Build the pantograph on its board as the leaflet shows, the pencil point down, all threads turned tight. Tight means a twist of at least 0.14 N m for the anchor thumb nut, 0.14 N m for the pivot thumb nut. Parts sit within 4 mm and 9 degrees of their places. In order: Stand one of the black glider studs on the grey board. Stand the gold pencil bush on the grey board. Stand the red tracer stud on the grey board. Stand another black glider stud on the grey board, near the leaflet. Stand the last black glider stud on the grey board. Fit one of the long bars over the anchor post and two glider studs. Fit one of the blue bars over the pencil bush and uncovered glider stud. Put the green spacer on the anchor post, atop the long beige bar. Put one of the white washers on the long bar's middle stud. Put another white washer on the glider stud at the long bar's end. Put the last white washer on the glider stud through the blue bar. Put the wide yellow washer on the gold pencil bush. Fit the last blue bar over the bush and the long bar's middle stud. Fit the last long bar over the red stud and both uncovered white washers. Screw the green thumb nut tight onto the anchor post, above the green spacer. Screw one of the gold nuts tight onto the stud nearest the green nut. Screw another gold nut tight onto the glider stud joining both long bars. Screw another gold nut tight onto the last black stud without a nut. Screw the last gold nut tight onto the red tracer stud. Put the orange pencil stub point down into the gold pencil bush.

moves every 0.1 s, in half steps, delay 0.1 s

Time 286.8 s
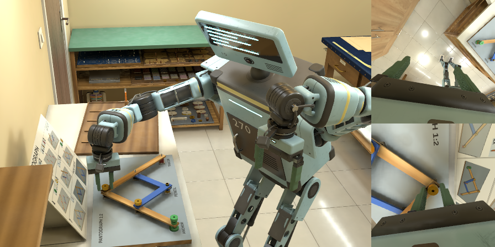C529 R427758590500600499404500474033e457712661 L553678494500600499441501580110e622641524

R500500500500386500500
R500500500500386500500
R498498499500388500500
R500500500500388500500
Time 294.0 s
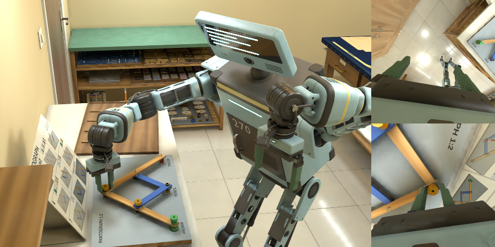C529 R427758590500600500425500434033e456711661 L553678494500600499441501580110e622641524

R500500500
hold
hold
R500500500500500500482
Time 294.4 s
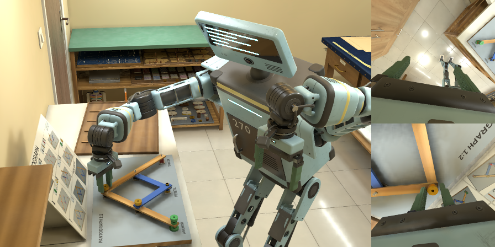C529 R427758590500600500446500416033e456710661 L553678494500600499441501580110e622641524

hold
hold
hold
R500500500500508500500
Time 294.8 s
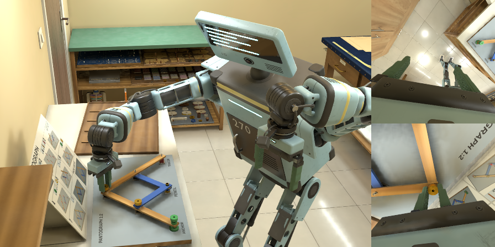C529 R427758590500600500446500416023e456710661 L553678494500600499441501580110e622641524

R500500500500544500500
R500500500500580500500
R500500500500598500500e502502501
R500500500500602500500
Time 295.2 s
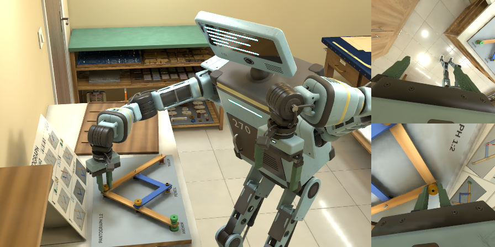C529 R427758590500600500423500437023e457711661 L553678494500600499441501580110e622641524

R500500500500604500500
R500500500500604500500
R500500500500602500500
R500500500500602500500
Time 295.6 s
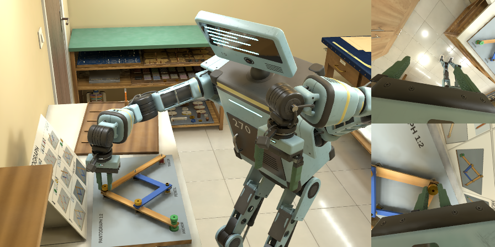C529 R427758590500600500400500509023e457712661 L553678494500600499441501580110e622641524

R501500498500604500500e502506499
R501500498500604500500
R501500498498602499500
R501500498498602499500
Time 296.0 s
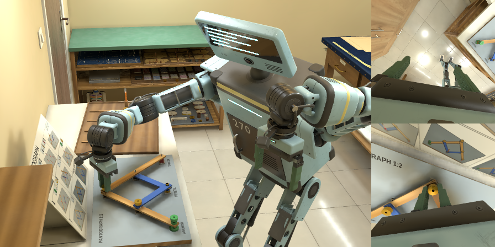C529 R427758590500600500442500581023e458714660 L553678494500600499441501580110e622641524

R501500498500604500500
R501500498500604500500e504506499
R501500498499602502500
R501500498498596501500
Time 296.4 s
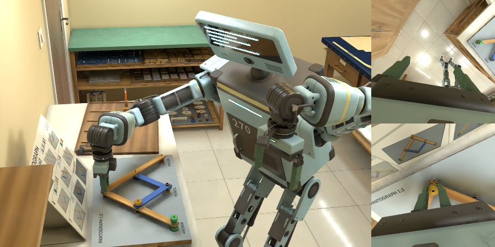C529 R427758590501600500515500599023e459717659 L553678494500600499441501580110e622641524

R501500498498562499500
hold
R500502500500506500500
hold
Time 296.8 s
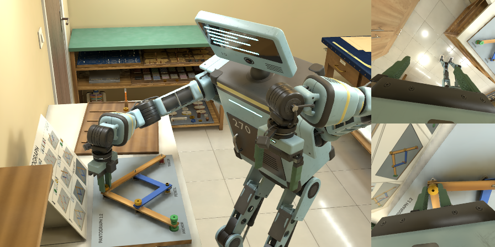C529 R427758590501600499548500588025e460718659 L553678494500600499441501580110e622641524

hold
R500502500500502500510
R500502500500502500509
hold
hold
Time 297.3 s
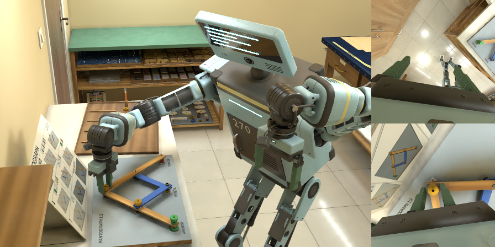C529 R427759590501600499549500587033e460718659 L553678494500600499441501580110e622641524

R500498500
hold
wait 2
R500476500
R500454508500500500503
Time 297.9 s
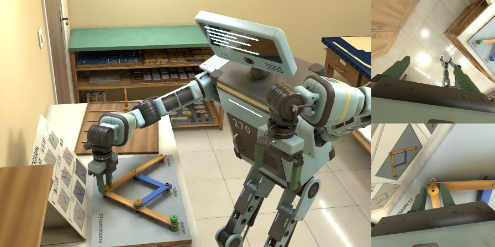C529 R427758590501600499549500587033e460718659 L553678494500600499441501580110e622641524

R504456547498496499500e477486554
R507472591500488500500e465486607
R509486620500480500500e463476637
R513496632501472498500e478480645
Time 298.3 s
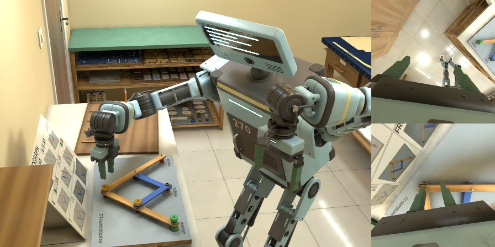C529 R428750603500600499544501590036e455715670 L553678494500600499441501580110e622641524

R514502634501464498500e495492642
R514502634501456498500e509494637
R514502634501450498500
R513500636501444498500
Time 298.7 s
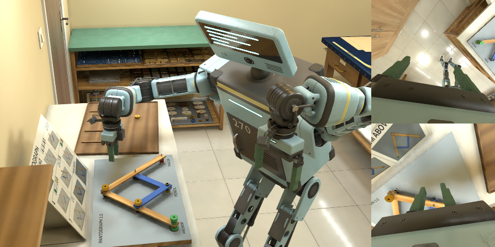C529 R431750631500600499517501599036e453712701 L553678494500600499441501580110e622641524

R513502636501440498500
R514500634500436500500
R515500632502434501500
R514500634502432501500
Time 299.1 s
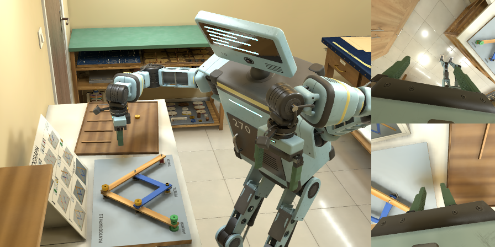C529 R433750657500600499478501597036e462707729 L553678494500600499441501580110e622641524

R512502634501432498500
R513500632501432498500
R513500632500432500500
R513500632500432500500
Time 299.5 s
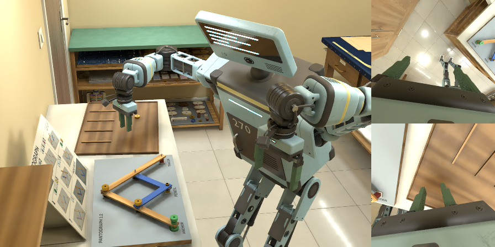C529 R436750689500600499428501570036e478693751 L553678494500600499441501580110e622641524

R512500634500434500500
R512500634500438500500e583444537
R513500632502442501500e579458529
R513502630502448501500e569466520
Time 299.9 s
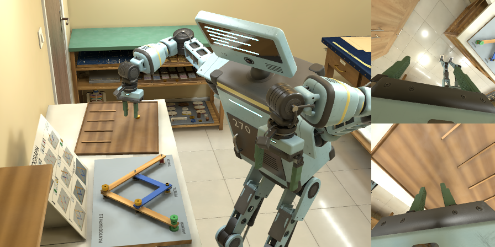C529 R439751718500600499404500529036e498678762 L553678494500600499441501580110e622641524

R514510628500454500500e558476515
R512520619500458500500e544488512
R508536593500466500500
R506550564502474501500
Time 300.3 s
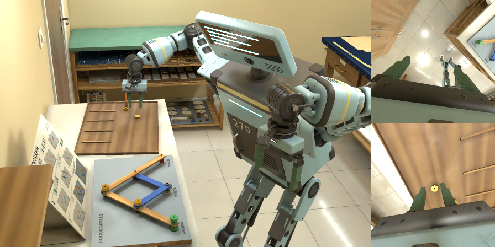C529 R441754745500600499400500497036e511673766 L554678494500600499441501580110e622641524

R501546533502484501500
R501536513500492500500
R501520502
hold
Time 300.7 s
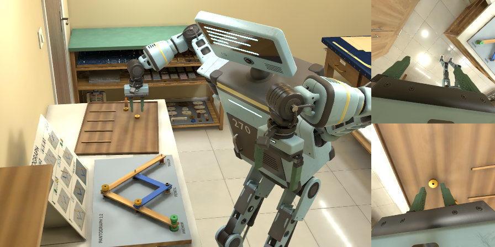C529 R442763751500600498401500486036e511674766 L553678494500600499441501580110e622641524

hold
hold
R498514499
R498528499502500501500
R498534499
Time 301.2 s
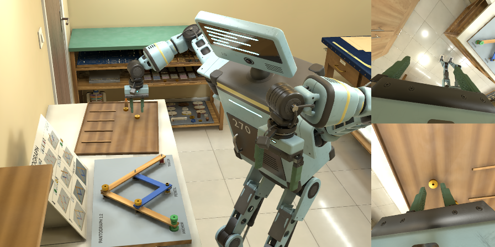C529 R442764751500600499401499486036e510675766 L553678494500600499441501580110e622641524

R501530498
R500522500
R500514500
R500508500
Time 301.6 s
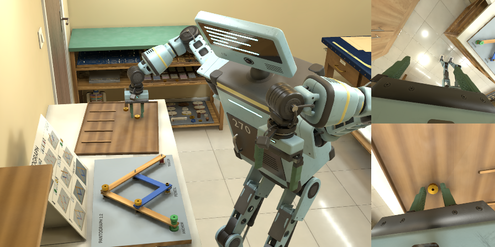C529 R441770751499600499401499486036e507676766 L553678494500600499441501580110e622641524

hold
hold
R500500500500500500480
hold
hold
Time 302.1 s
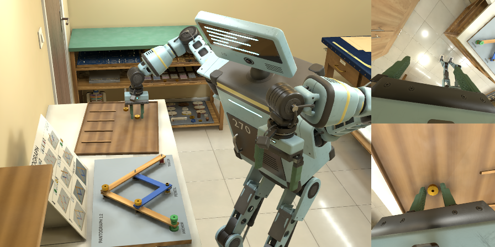C529 R441772751499600499401499486036e507677766 L553678494500600499441501580110e622641524

hold
hold
hold
R501476498500492500500
R502448494500484500500
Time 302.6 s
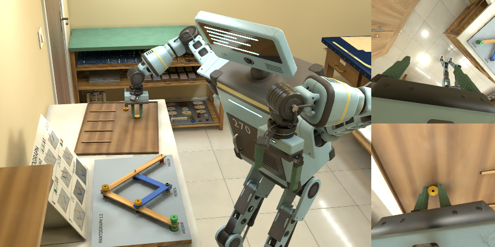C529 R441772751499600499401499486023e507677766 L553678494500600499441501580110e622641524

R502420476500474500500
R503408449501464498500e524488504
R506416417501454498500
R506434392498446499500
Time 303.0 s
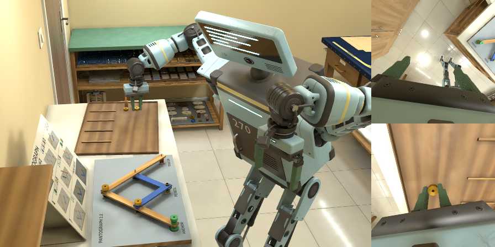C529 R442756745500600500405499468023e511673766 L553678494500600499441501580110e622641524

R508456376498440499500
R508474368500436500500
R509488366500432500500
R509494364499430498500
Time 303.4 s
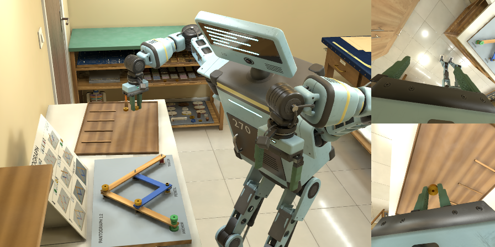C529 R444746720499600500428499430023e505675765 L553678494500600499441501580110e622641524

R507498363499428498500
R507500363500426500500
R509502364499426502500
R509502364498426499500
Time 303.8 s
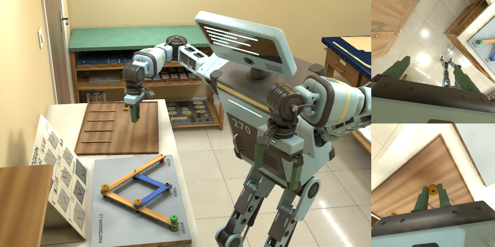C529 R446745694500600500469500405023e486687757 L553678494501600499441501580110e622641524

R509500364498428499500e406576403
R507500363500428500500e412564386
R507498363500430500500
R509500364500434500500
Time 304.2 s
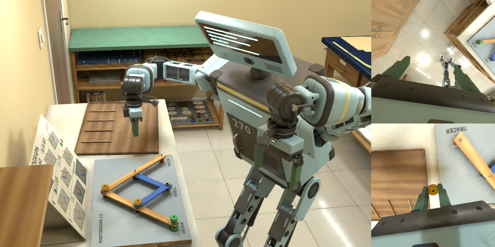C529 R448745665500600499524499403023e465703736 L553678494501600499441501580110e622641524

R510502368498440499500e451520373
R511502373498444499500e462498380
R508504390498450501500e473486400
R507510411498456501500e484488421
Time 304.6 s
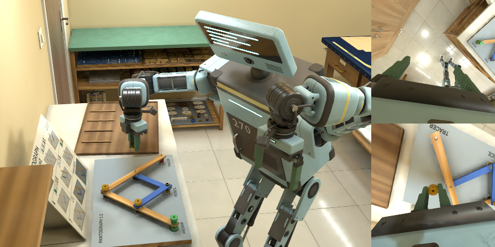C529 R450744632501600500570499429023e454708708 L553678494501600499441501580110e622641524

R502518445498466501500
R501524473500478500500
R500518492500490500500
hold
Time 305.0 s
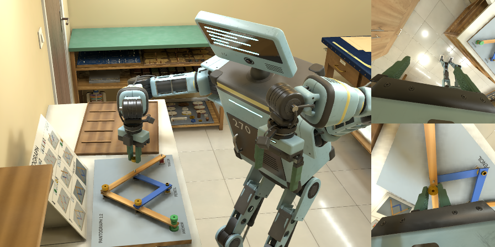C529 R451747619500600499586500448023e452708695 L553678494500600499441501580110e622641524

R500500500
hold
R500504500
R499516502
R499532502
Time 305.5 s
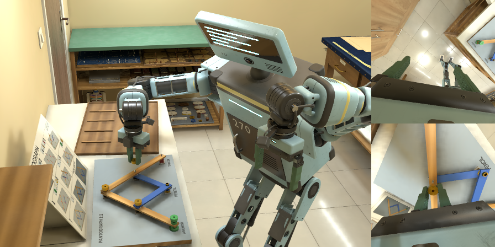C529 R451749618500600499587500451023e452708695 L553678494500600499441501580110e622641524

R502536501501498498500
R502534501
R500524500
R500516500
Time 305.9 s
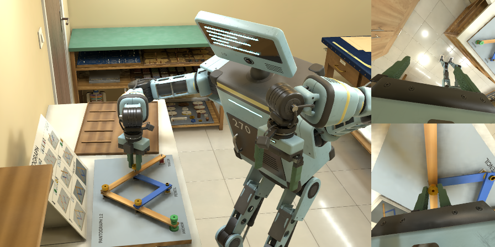C529 R451755618501600499587499451023e452711696 L553678494500600499441501580110e622641524

R500508500
hold
hold
R500502500500546500500
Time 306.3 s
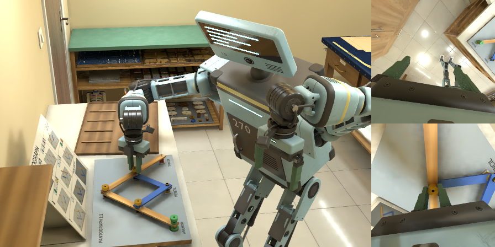C529 R451758618500600499587499451023e453712696 L553678494500600499441501580110e622641524

R500502500500594500500
R500502500500610500500
R500502500500610500500e502506499
R500502500500612500500
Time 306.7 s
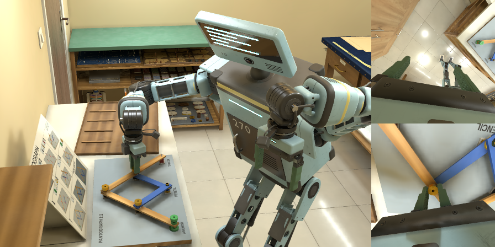C529 R451758619500600499541499409023e453714696 L553678494500600499441501580110e622641524

R500502500500612500500
R501502498500612500500
R501502498500612500500
R501502498500610500500e501508498
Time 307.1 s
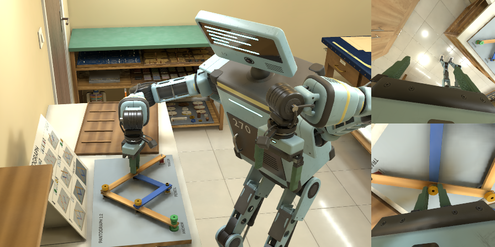C529 R451758619500600499459499409023e454716696 L553678494500600499441501580110e622641524

R500502500498610499500
R500502500498610499500
R501502498500612500500
R501502498500612500500
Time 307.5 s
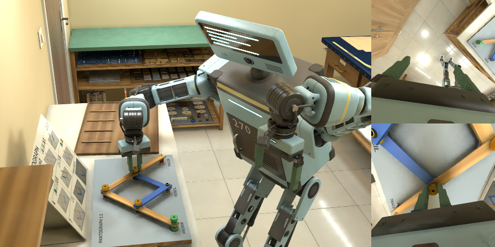C529 R451758619500600499405500468023e454718695 L553678494500600499441501580110e622641524

R501502498498610499500
R501504498498610499500e504510499
R501504498500610500500
R501504498500610500500
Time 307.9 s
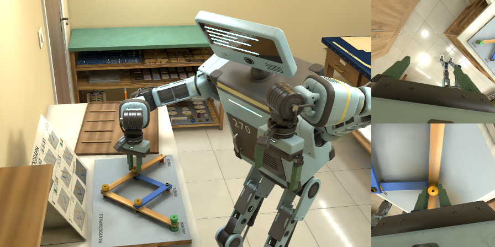C529 R451758619500600500413500549023e455721694 L553678494500600499441501580110e622641524

R500504500498610499500
R500504500498612499500
R501504498500612500500
R501504498500610500500e505516495
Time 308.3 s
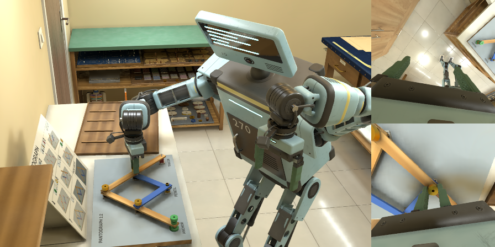C529 R451758619500600500477501597023e456725693 L553678494500600499441501580110e622641524

R501504498500610500500
R500504500500610500500
R500504500500610500500
R500504500499612502500
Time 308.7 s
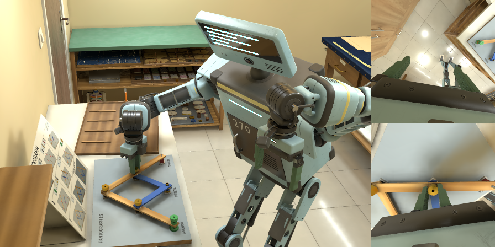C529 R451758619501600500556500583023e458729692 L553678494500600499441501580110e622641524

R501504498499604502500e510520494
R501504498500564500500
hold
R500504500498504499500
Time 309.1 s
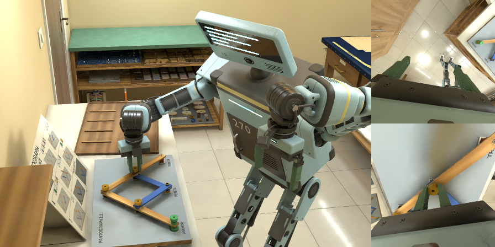C529 R451758618500600500593500537023e460732690 L553678494500600499441501580110e622641524

hold
hold
R500504500500498500510
hold
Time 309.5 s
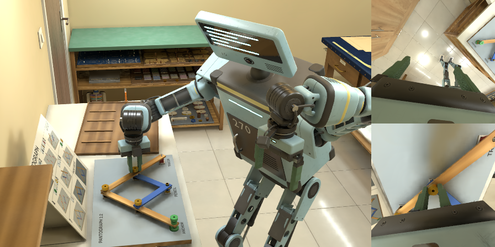C529 R451758619500600499593500536023e460733691 L553678494500600499441501580110e622641524

hold
R500500500500500500500
R500498500500492500500e496490501
R501498498500452500500e479452517
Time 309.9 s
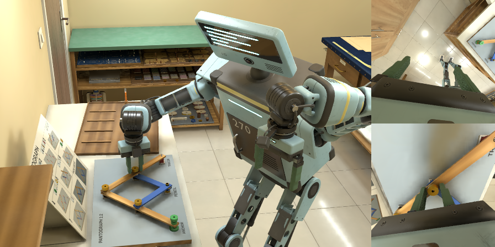C529 R451759618500600499593500537033e460733691 L553678494500600499441501580110e622641524

R501498498500410500500e464412528
R499500502500392500500e471422523
R499500502501388498500
R500498500501388498500
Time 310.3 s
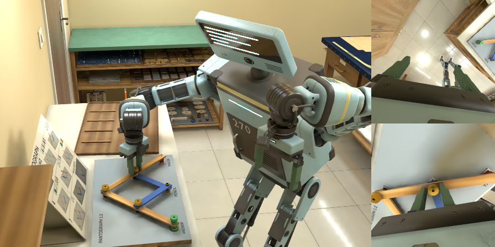C529 R451759619500600500551500586033e454719695 L553678494501600499441501580110e622641524

R500500500500388500500
R499500502500388500500e497484505
R500500500500388500500
R498498499500388500500
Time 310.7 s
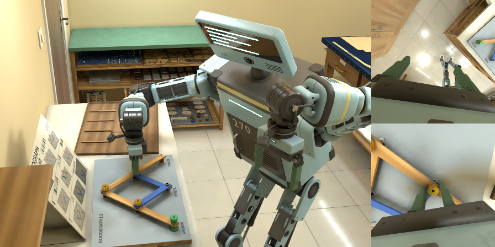C529 R451758619500600500470500595033e454716695 L553678494500600499441501580110e622641524

R500500500501386498500
R500498500501386498500
R500500500500386500500e495486503
R500500500500388500500
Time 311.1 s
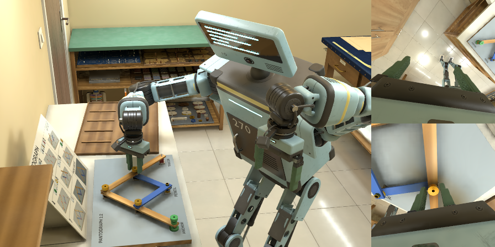C529 R451758619500600500408500540033e453714696 L553678494500600499441501580110e622641524

R500500500500388500500
R500498500500388500500
R500500500500386500500
R500500500500386500500e498486501
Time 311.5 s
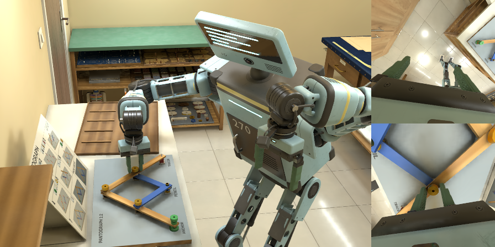C529 R451758619500600500405500468033e452712696 L553678494500600499441501580110e622641524

R500500500500388500500
R500498500500388500500
R500500500500388500500
R500500500498386499500
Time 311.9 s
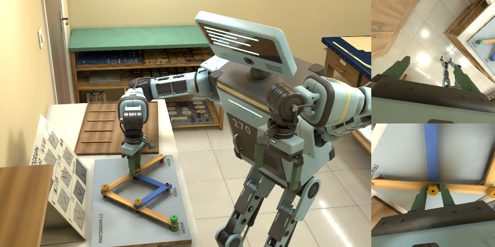C529 R451758618500600500471500404033e452710696 L553678494500600499441501580110e622641524

R500500500500386500500e499490504
R500500500500388500500
R500498500500388500500
R500500500500388500500
